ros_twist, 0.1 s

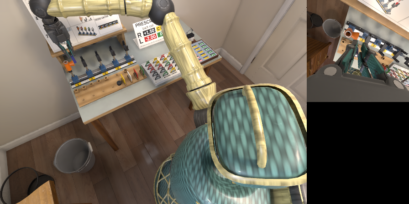R 833 -378 222, -1 1 -100, -61 -79 0, 13. Base. Camera 232 148 817, 14 -49 -86, -97 -26 -1

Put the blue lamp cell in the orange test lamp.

twist: {linear: {x: 0.158, y: 0.038, z: 0.033}, angular: {x: 0.04, y: 0.01, z: 0.03}}
gripper: {position: 0.000}
cmd_vel: {linear: {x: 0.000, y: 0.000}, angular: {z: 0.00}}
